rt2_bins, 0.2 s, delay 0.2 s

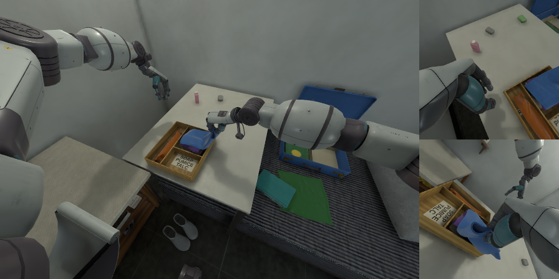R 658 202 178, 22 22 -95, 4 97 23, 0, tips 23 47 154, 25 68 155, 6 61 154. L 771 580 220, -45 -26 -85, -89 17 42, 22, tips 21 -37 153, 30 -79 155, 6 -80 154. Base. Head 22 49. Camera 173 29 689, 61 25 -75, 37 -93 0

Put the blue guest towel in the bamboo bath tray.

0 128 143 128 113 129 130 255 128 128 128 128 128 128 128 128 128 128 128 128 128 128 128 208 128 128 128 128 128 128 128 128 128 128 128 128 128 128
